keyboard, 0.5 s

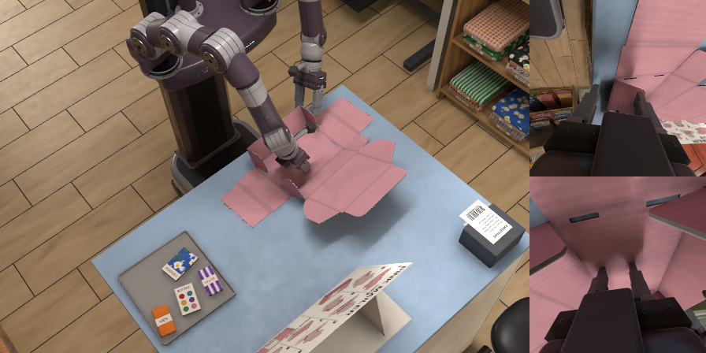R -4 1565 1084, 26 93 26, -70 0 71, 40. L 25 1532 1260, -11 83 -55, 66 -35 -66, 64. Base. Camera 1584, -6 83 55, 100 7 0

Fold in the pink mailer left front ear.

L> a22 r1 s29 i5 j5 x40
